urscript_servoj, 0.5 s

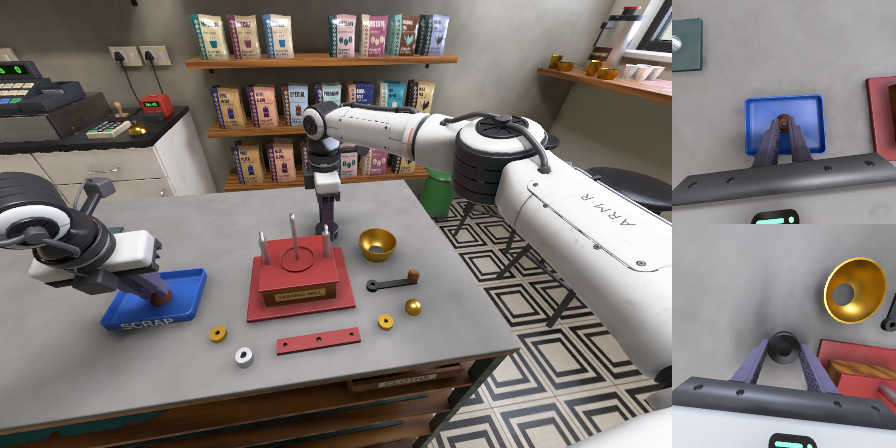R joints 95 15 -104 44 103 -85 -51, 628 -181 21, 0 0 -100, -98 19 0, 58. L joints 116 37 -124 103 -90 57 57, 549 182 38, 34 -4 -94, -12 -99 0, 17. Torso joints 313. Base. Camera 151 -30 434, 73 -27 -63, -35 -94 0
servoj([1.6651, 0.2594, -1.8181, 0.7616, 1.7959, -1.4868, -0.8976]) # right
rq_move(140) # right
servoj([2.0300, 0.6484, -2.1713, 1.7890, -1.5794, 0.9959, 1.0021]) # left
rq_move(221) # left
set_torso([0.313])
set_base([0.000, 0.000, 0.0000])

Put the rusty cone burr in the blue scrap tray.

servoj([1.6670, 0.2602, -1.8177, 0.7640, 1.7960, -1.4881, -0.8962]) # right
rq_move(160) # right
servoj([2.0298, 0.6453, -2.1735, 1.7897, -1.5827, 0.9959, 1.0154]) # left
rq_move(191) # left
